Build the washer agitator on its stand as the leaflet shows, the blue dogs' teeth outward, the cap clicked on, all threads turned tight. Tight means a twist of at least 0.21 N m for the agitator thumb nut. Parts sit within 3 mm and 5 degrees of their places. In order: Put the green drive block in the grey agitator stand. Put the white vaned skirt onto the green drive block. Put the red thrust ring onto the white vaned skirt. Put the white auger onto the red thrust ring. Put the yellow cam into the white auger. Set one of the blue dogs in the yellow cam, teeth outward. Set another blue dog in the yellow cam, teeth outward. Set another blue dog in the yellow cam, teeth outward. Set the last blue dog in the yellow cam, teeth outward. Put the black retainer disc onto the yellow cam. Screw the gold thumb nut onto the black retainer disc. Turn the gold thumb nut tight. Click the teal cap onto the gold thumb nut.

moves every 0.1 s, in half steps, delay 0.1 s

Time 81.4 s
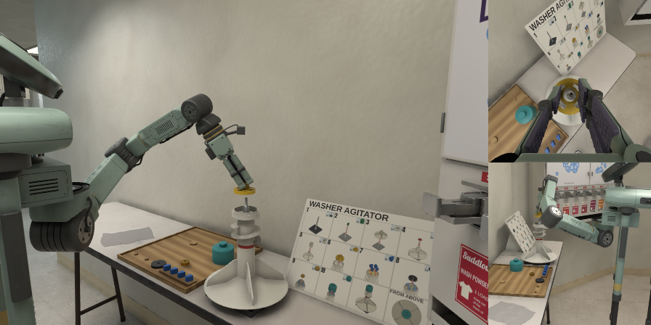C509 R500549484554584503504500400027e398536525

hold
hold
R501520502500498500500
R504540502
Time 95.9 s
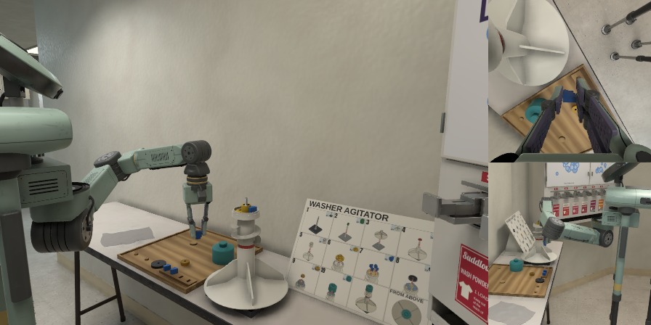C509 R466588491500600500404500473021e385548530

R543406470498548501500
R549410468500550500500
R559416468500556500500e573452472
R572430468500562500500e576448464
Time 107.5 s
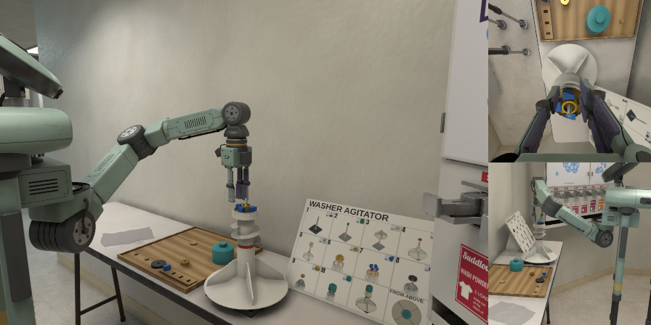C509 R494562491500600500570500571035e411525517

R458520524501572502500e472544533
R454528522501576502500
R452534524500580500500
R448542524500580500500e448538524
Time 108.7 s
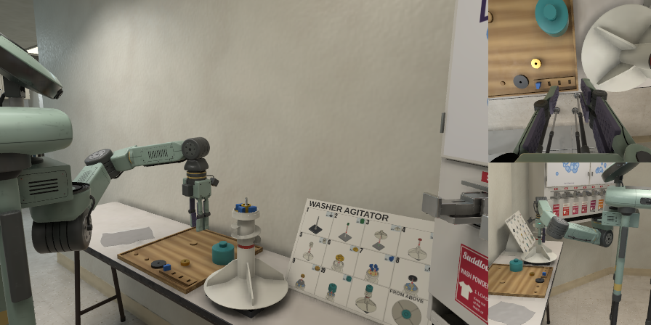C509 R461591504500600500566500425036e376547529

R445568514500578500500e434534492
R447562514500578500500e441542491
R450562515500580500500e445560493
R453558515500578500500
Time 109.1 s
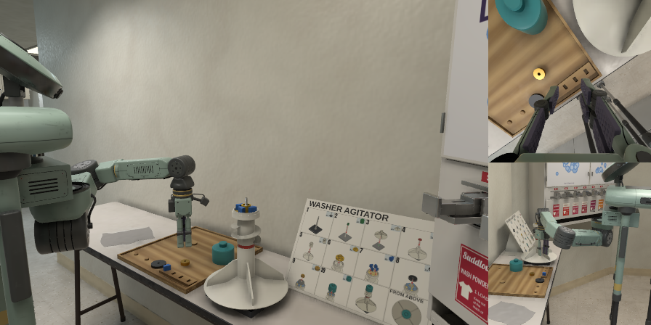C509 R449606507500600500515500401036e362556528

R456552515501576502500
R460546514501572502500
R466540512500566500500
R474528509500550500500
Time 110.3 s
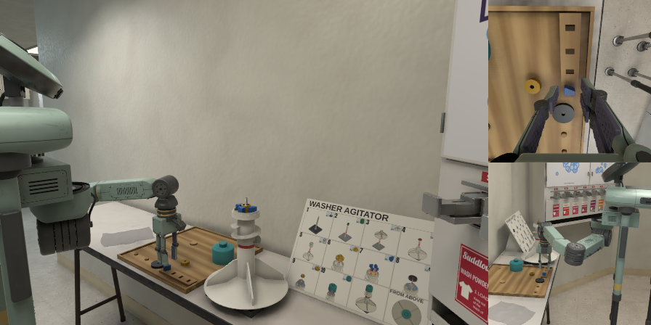C509 R436623512500600500437500422036e346572523

R500526500
R500518500
R498508501500500500480
R498504501
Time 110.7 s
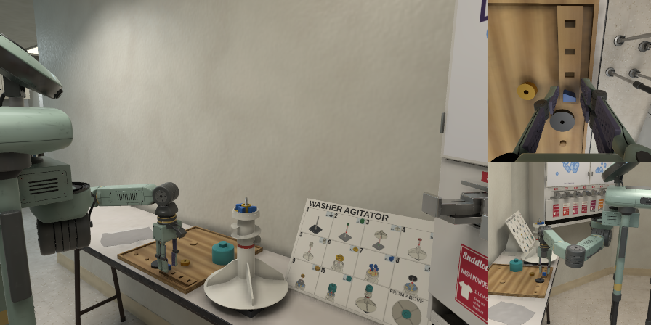C509 R436628512500600500437500422036e346575523

hold
hold
hold
R503478500
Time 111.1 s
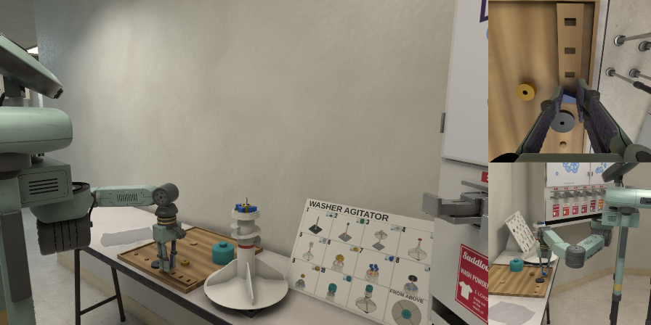C509 R435629512500600500437500422021e346575523

R507454499500498500494
R526436497500488500500
R547430495500476500500e554462525
R566424493500468500500e580446528
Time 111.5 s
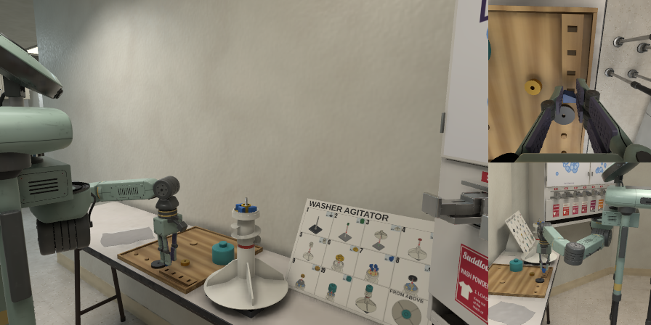C509 R438621512501600500440500420021e349571524

R572420490500464500500e576408518
R576416489500462500500e580400510
R578412491500462500500e581414504
R578418491499462498500
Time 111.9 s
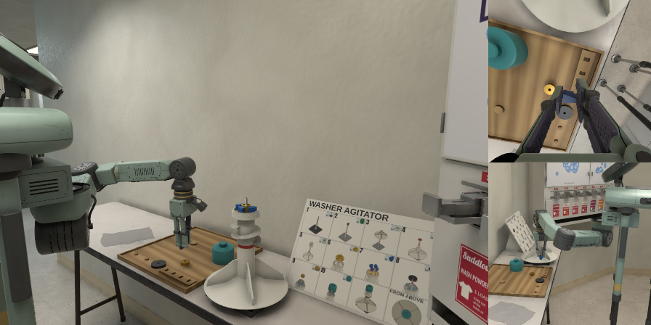C509 R452604510500600500462500407021e365554528

R578420491500460500500
R579418490502460499500
R581420488502462499500e585456490
R584420489500460497500e588460485
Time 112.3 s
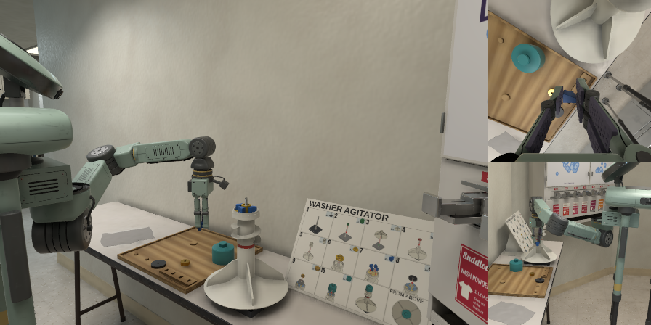C509 R468587508499600500489500401021e382540527

R581426488500458500500
R583426484500454500500
R586428479502450499500
R584436467502442499500e589466461
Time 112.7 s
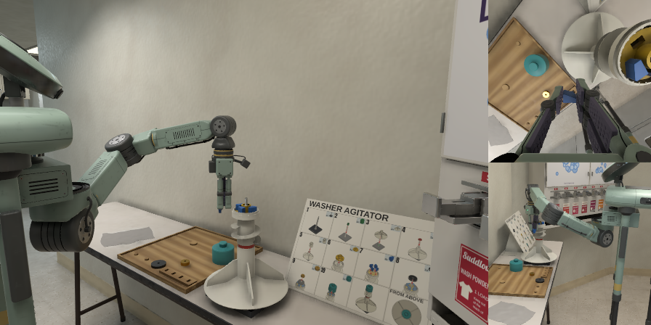C509 R486570506499600499521500402021e400531523

R583444456502434499500e596488463
R568466447502434499500e579494467
R551488446502438499500e554488469
R531506456502454499500e534500485
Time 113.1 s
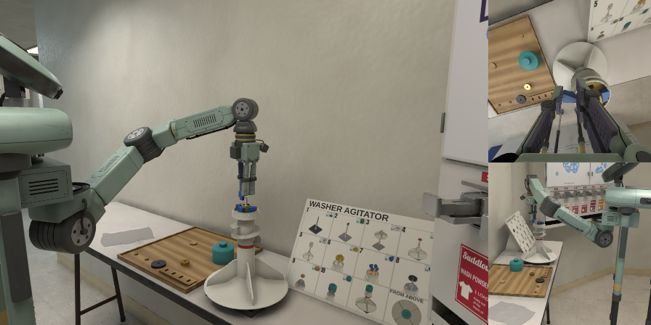C509 R503559497500600500561500421021e419526515

R515518475500474500500e523520502
R505518491499488498500e512522508
hold
R500500500
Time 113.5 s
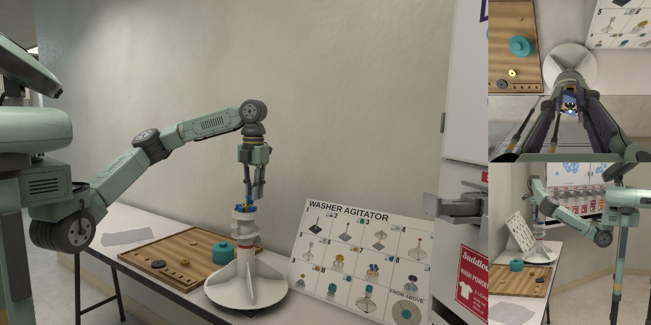C509 R507561491500600500578500437021e424528513

hold
hold
R500504500
R500508500
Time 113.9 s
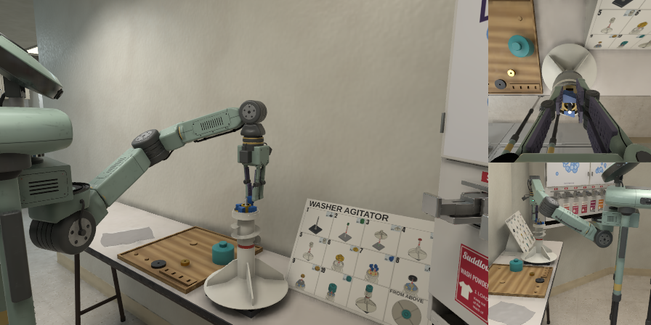C509 R507561491500600500578500437021e424528513

R500512500
R500512500
R499510498
R500510500
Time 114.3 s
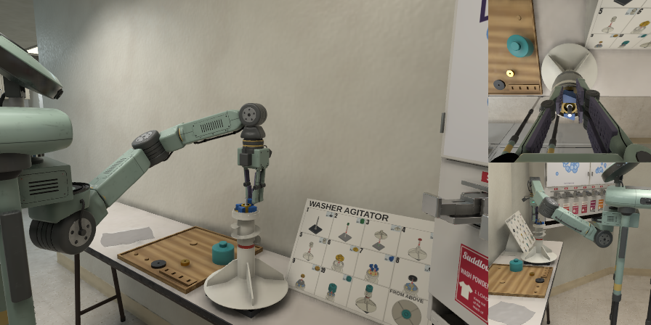C509 R507563491500600500578500437021e424529514

R500510500
R500510500
R500510500
R500510500501500502510
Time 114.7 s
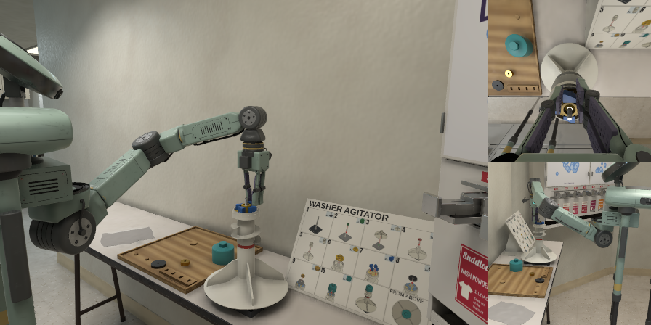C509 R507565491500600500578500437021e424530515

R500506500501500502508
hold
hold
hold
hold
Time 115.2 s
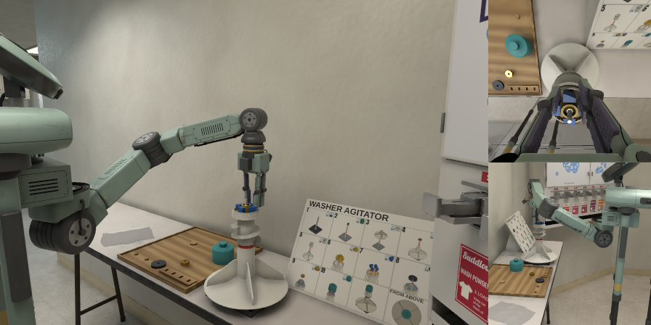C509 R507566491500600501578501437029e424530515

R499482511
R495464522502502499536
R478460536503510495500
R457472545506520492500
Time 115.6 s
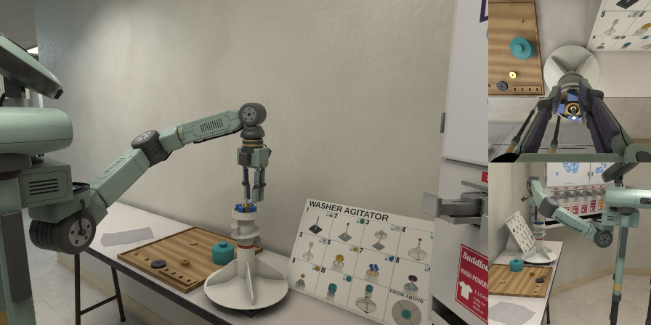C509 R506561494501600501577500436030e424529514

R436490555508528491500
R421510559510532490500
R416536553508532488500
R417558544508530488500
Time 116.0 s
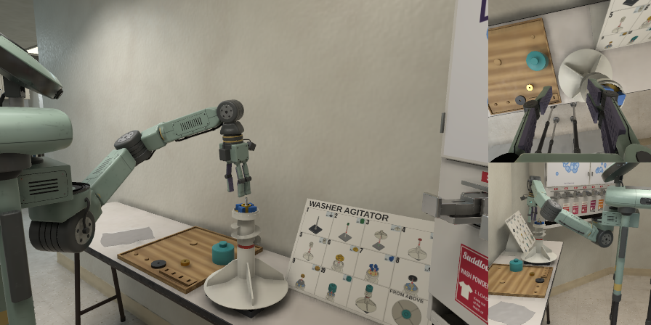C509 R495560503508600506565500424057e408529520

R424574531507526489500
R429582524505524491500e406574530
R432582521504520492500
R430584521502520493500
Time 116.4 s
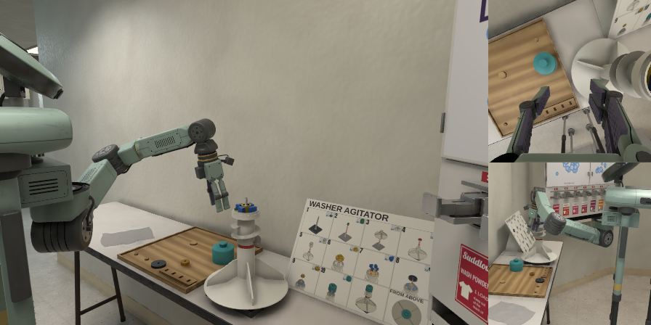C509 R476576511519598509546499411065e385542528

R427580521503518495500
R424578521503516495500
R421576523502516493500
R418574526502516493500
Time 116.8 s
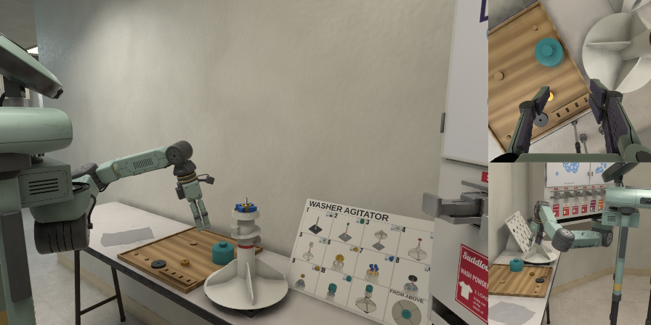C509 R461593515525596509535500406065e364558529

R421570526502516493500
R419570524501516494500
R416570527501514494500
R416568527502514496500
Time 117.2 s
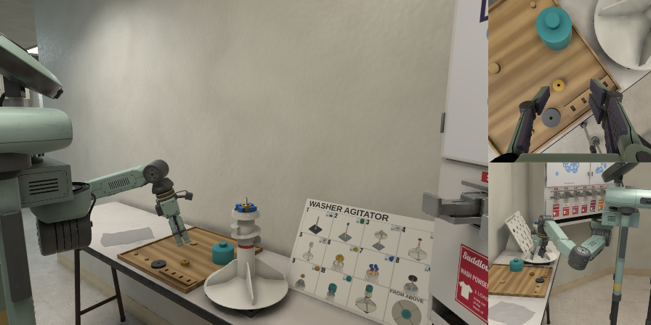C509 R444608521532595507523499403065e341576520

R418566526503514495500
R421564526501514494500
R434550520501510494500e449558425
R455534514500506497500
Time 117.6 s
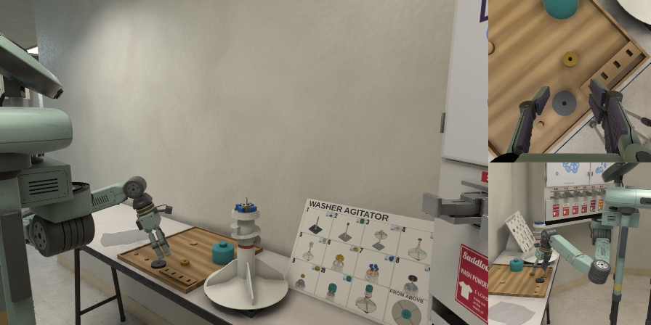C509 R427622526537593504514499401065e323591502

R477518506
R493506503501502502500
hold
hold
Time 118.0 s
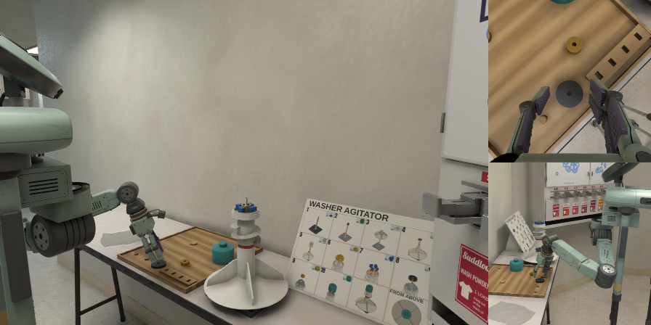C509 R423625527538593504511500401065e319597495

R500512500
R500524500
R500528500
R500524500
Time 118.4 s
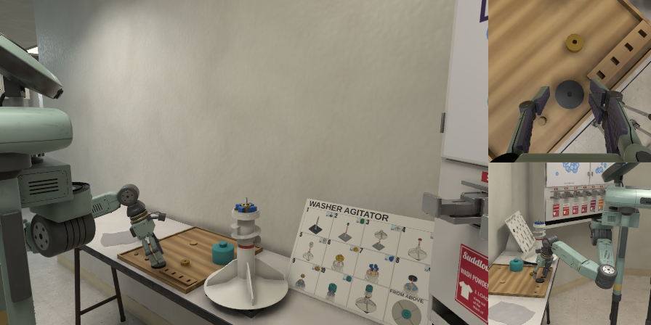C509 R423628527537593504511500401065e319598495

R500514500
R500506500500500500481
R500504500
hold
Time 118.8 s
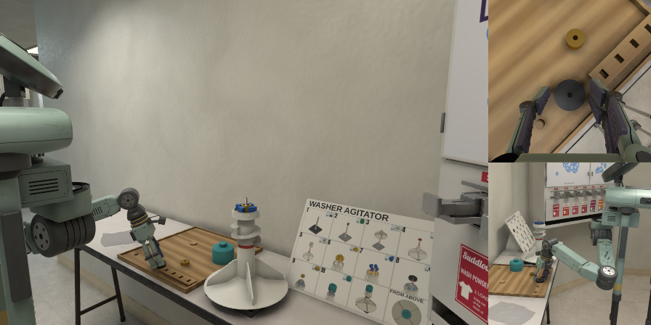C509 R423631528537593504511500401063e319599494

hold
hold
hold
R500500500500500500494
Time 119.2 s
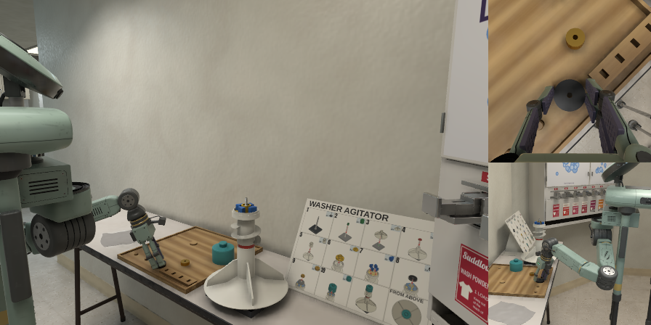C509 R423631527537593504511500401051e319599493

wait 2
R502478499
R507454497
R524440488
R545436479
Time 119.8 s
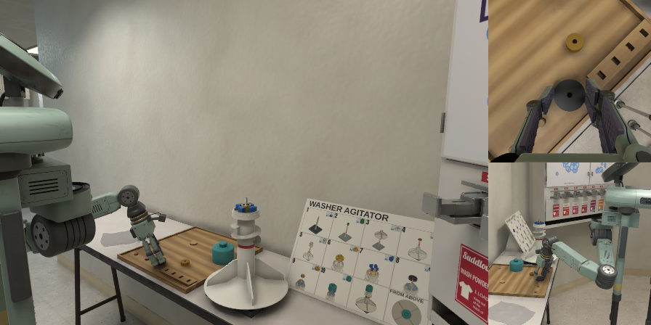C509 R423627527537593504511500401051e319597495

R563430469
R572424465
R573422463
R573422463
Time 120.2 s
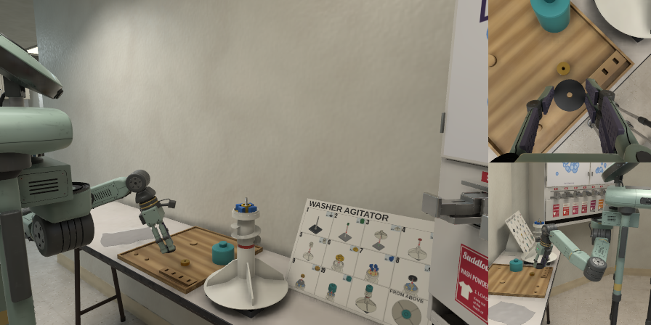C509 R435612522537593505511500401051e328586509

R572424462
R574420461
R574420461
R572420462
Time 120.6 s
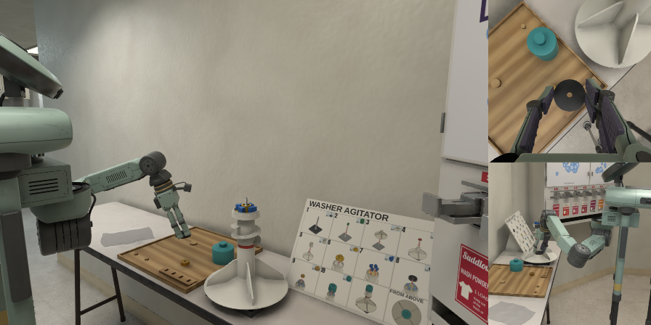C509 R450596514537593505511500401051e344571522

R571422463
R569422462
R571420460e590432512
R570418459e589434505
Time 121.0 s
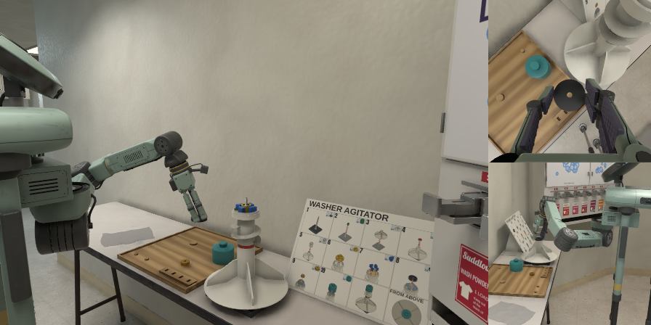C509 R465579506537593504511500401051e362554528

R567422459
R570424456
R576430454
R582438452e595446477
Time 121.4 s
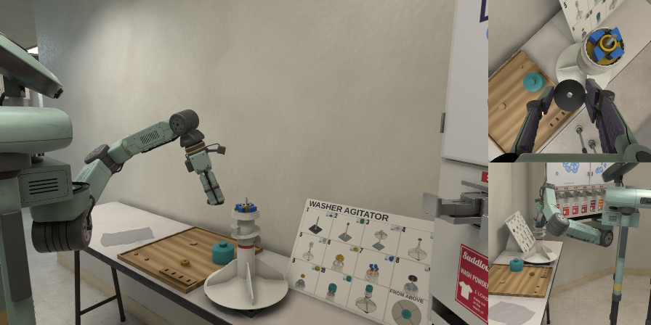C509 R480562497537593504511500401051e381540527

R585456452e607478483
R583474453e603492484
R562500465
R536516481
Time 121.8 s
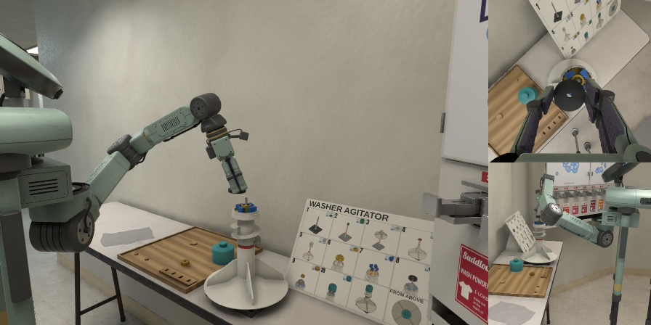C509 R498552487537593504511500401051e403533523

R513516494
hold
R500502500
hold
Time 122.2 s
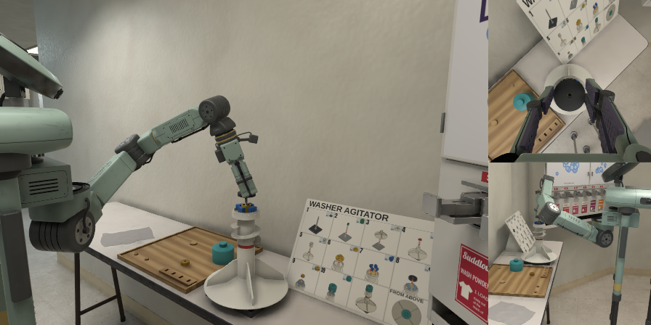C509 R502554484537593504511500401051e407533522

hold
R497504500
R497508500
R498512501
R500512500
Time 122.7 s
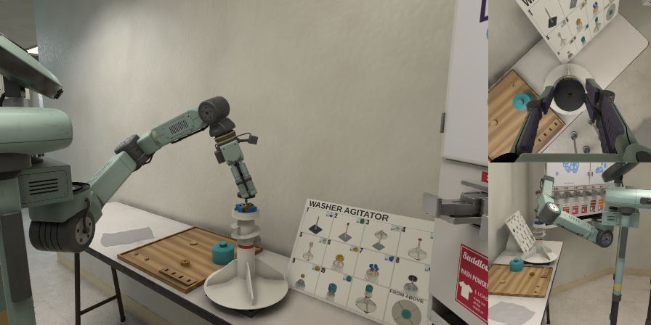C509 R502555484537593504511500401051e407533523

R500510500
R500510500
R500510500
R500512500
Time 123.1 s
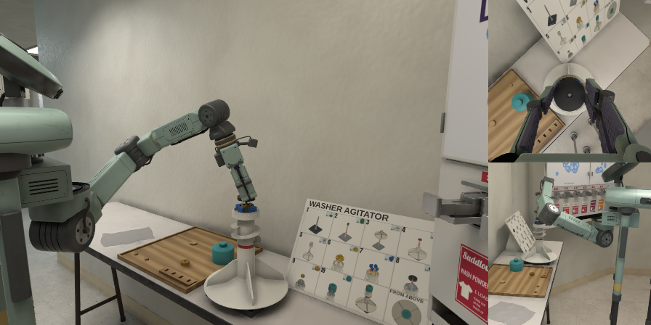C509 R502558484537593504511500401051e406534523

R500512500
R500510500
R500510500
R500510500500500500513
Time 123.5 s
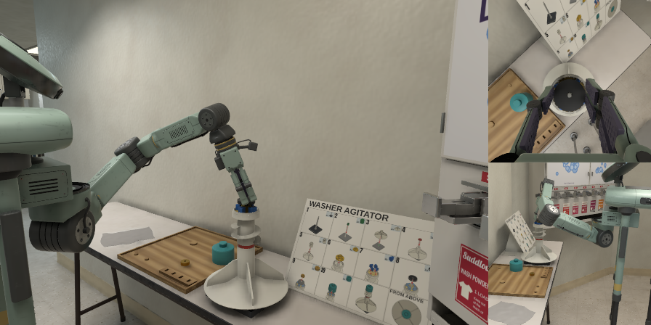C509 R502560484537593504511500401051e406535524

R500508500
hold
hold
hold
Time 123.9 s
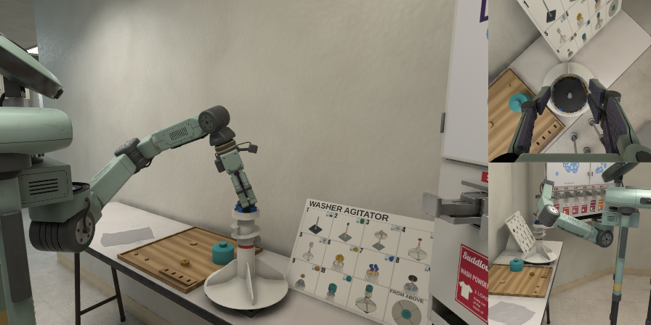C509 R502561484537593504511500401064e406536524

hold
R476496499
R449492498500498500484
R424496502500494503500
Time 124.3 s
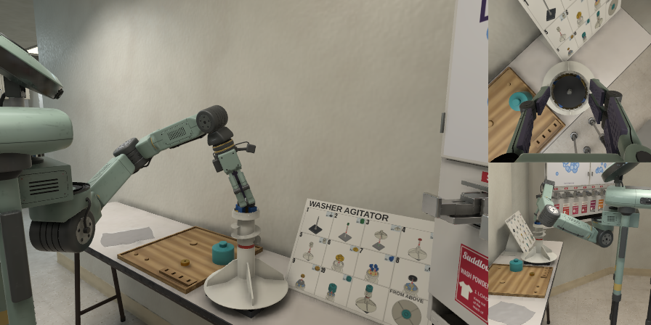C509 R499561484537593504511500401064e405536524

R414506511499488506500
R415528528498476510500
R422550540496466514500e435516509
R430566550494456518500e441516507
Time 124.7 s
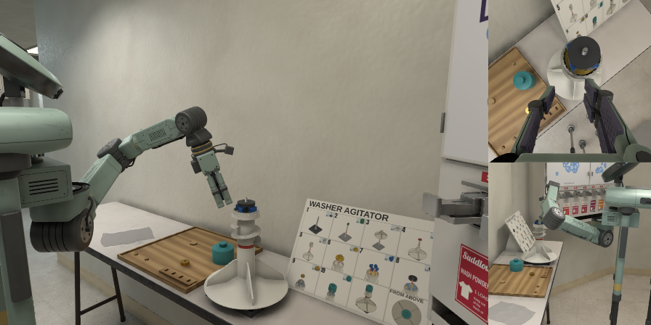C509 R482564487533594508523500403048e391537526

R433576554492450519500e444516504
R442584552490446519500
R452590552487446519500
R459588554490454516500
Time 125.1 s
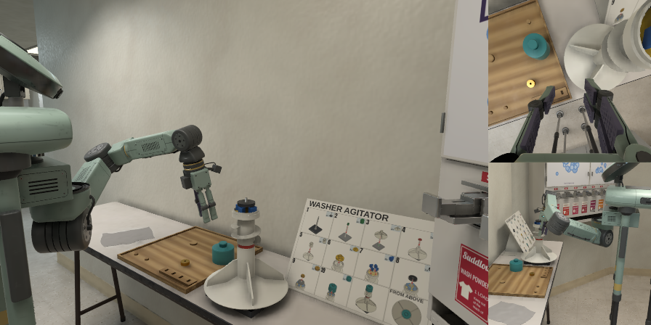C509 R469581498517598510557499418048e379540527

R460586556492462512500
R457586555492468509500
R456588559492472506500
R457584561492476506500
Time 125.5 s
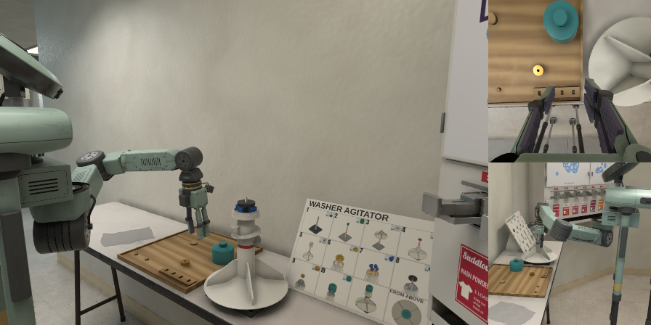C509 R460599510506600506577499436048e370547528

R457582561494476505500
R456582559494476505500
R459578554494480505500e463546496
R467562545497484505500e472538497
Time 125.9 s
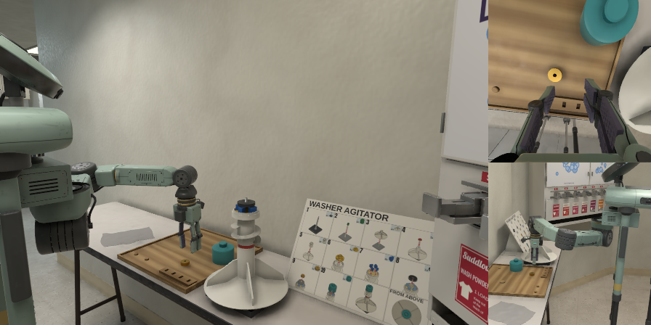C509 R451617522502600501587499451048e360556528

R477542532500490503500
R488522517
R495508507500498500500
hold
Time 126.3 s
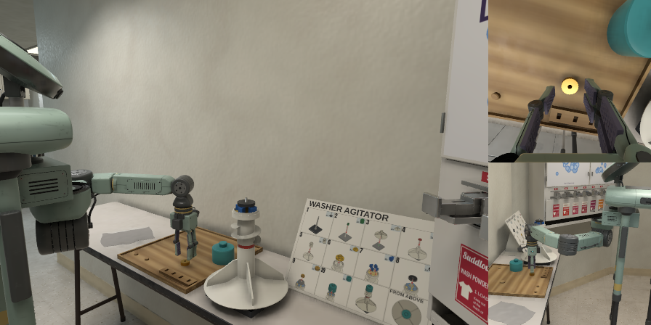C509 R446625528500600500590500456048e356562527

hold
hold
R502514499
R500530497
R500536497
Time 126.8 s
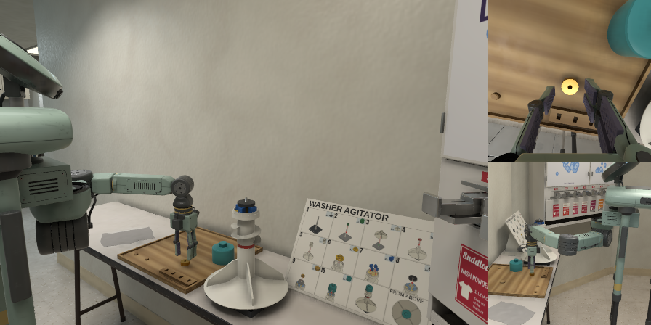C509 R447626528500600500590500456048e356563527

R500532500500500500471
R500520500
R500508500
hold
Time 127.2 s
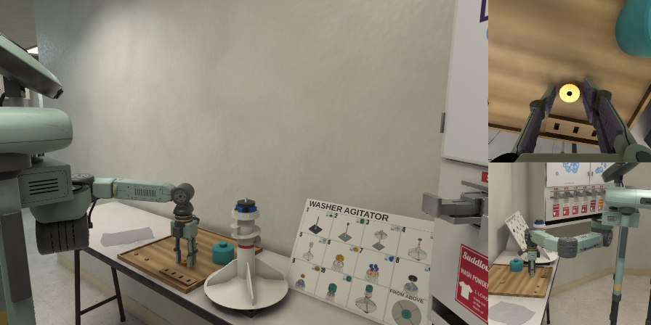C509 R447632528500600500590500456041e356566527

hold
hold
R502478499
R505454496500496500500
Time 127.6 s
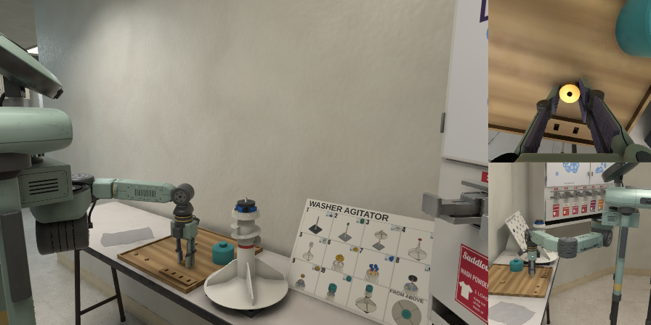C509 R447632528500600500590500456030e356566527

R520436486500484500500
R535428477500472500500
R549418468500466500500
R553414464500464500500
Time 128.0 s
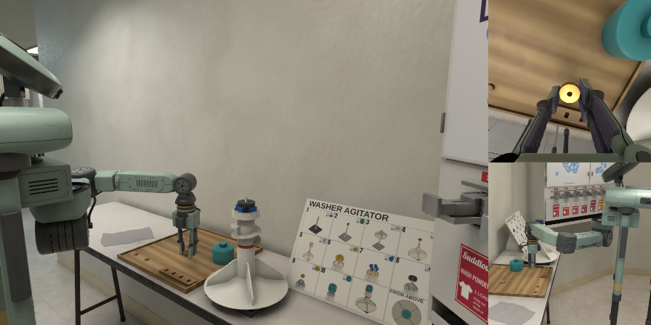C509 R450620525500600500594500466030e360559528

R555412460498464501500
R558410460500466500500
R557410462500468500500
R555410463500470500500
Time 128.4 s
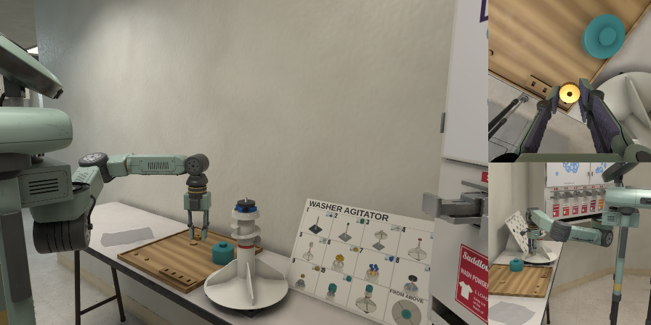C509 R462602517500600500600500492030e373547528

R557410462499472498500e564450487
R558410460499474498500
R557414462500476500500
R558412460500476500500e574470483
